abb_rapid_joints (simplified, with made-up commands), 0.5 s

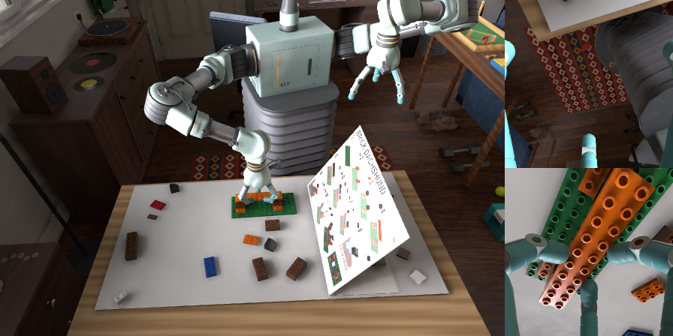R joints 104 47 -126 121 -116 74 -115, 409 -239 62, -1 0 -100, 97 -23 -1, 40, tips 0 -29 133, 23 14 133, -24 14 132. L joints 121 43 -84 124 -99 123 -48, 342 176 353, 0 0 -100, 0 -100 0, 142, tips 0 82 147, 71 -41 147, -71 -41 147. Torso joints 353. Base. Camera 1138 -413 906, -71 16 -68, 26 96 -5
T_ROB_R: MoveAbsJ [103.7,46.9,-125.7,121.3,-116.0,74.4,-115.0], v10, fine, tool0;
T_ROB_R: g_MoveTo 39.9;
T_ROB_R: Set_thumb [0.0,-29.0,132.9];
T_ROB_R: Set_index [23.4,14.0,132.7];
T_ROB_R: Set_middle [-23.8,14.0,132.5];
T_ROB_L: MoveAbsJ [120.6,43.1,-84.1,123.7,-98.8,122.7,-47.9], v10, fine, tool0;
T_ROB_L: g_MoveTo 142.1;
T_ROB_L: Set_thumb [0.0,82.0,146.6];
T_ROB_L: Set_index [71.1,-41.0,146.5];
T_ROB_L: Set_middle [-71.1,-41.0,146.5];
Set_torso [352.6];
Set_base [0.0,0.0,0.0];

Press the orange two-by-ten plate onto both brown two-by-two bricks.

T_ROB_R: MoveAbsJ [102.7,47.2,-126.3,122.5,-120.2,73.5,-111.9], v20, fine, tool0;
T_ROB_R: g_MoveTo 38.6;
T_ROB_R: Set_thumb [0.0,-27.0,132.6];
T_ROB_R: Set_index [23.7,13.1,132.6];
T_ROB_R: Set_middle [-24.0,13.1,132.4];
Set_base [0.1,0.1,0.0];
